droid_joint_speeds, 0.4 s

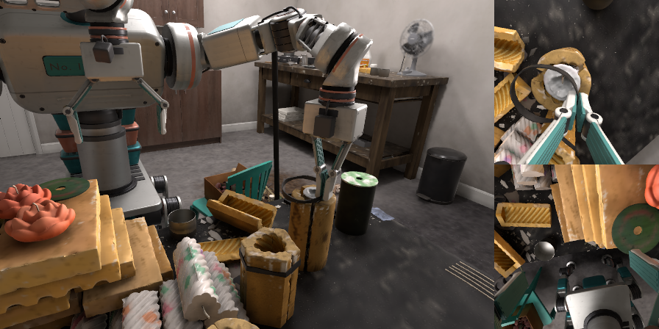R joints 137 8 -92 96 -105 108 -127, 529 29 886, 0 0 -100, 0 -100 0, 144. L joints -45 142 62 68 139 -96 -11, 753 378 794, 0 0 -100, 91 42 0, 3. Torso joints 114. Camera 1162 -22 1071, -82 44 -38, 46 89 2

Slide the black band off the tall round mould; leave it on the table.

[0.00, 0.00, 0.00, 0.00, 0.00, 0.00, 0.00, 0.00, 0.11, 0.01, -0.01, -0.05, 0.13, -0.14, 0.02, 1.00, 0.000]
